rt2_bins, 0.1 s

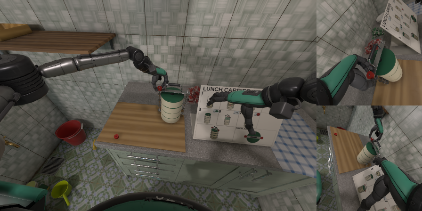R 376 -198 1182, 0 0 -100, 73 68 0, 96, tips 15 -33 109, 21 126 110, 3 127 111, -13 127 108, -30 122 87. L 578 73 1141, 1 -4 -100, -68 74 -3, 28, tips 15 -25 124, 24 -68 125, 6 -68 125, -10 -41 59, -22 -40 54. Base. Head 8 45. Camera 81 11 1507, 70 10 -71, 14 -99 0

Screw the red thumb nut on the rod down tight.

0 128 128 128 128 128 128 0 128 128 128 128 128 128 128 128 128 128 128 128 128 128 128 128 128 128 128 128 143 180 128 128 128 128 128 128 128 128 128 128 128 128 128 128 129 128 128 128 128 128
